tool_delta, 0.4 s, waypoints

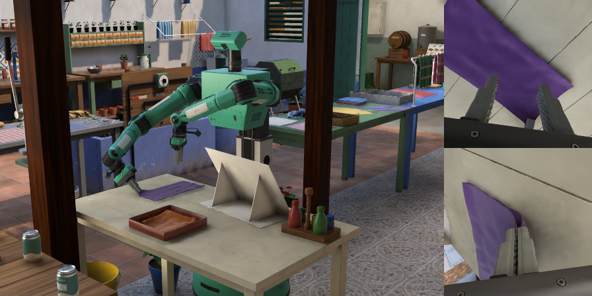R -416 860 2670, 66 70 -26, -65 71 27, 2. L -216 719 2692, -6 100 2, -21 0 -98, 47. Base. Camera 887, 0 24 97, 100 1 0

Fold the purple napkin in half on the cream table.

R500495497500500500498 L500500500 B500500500
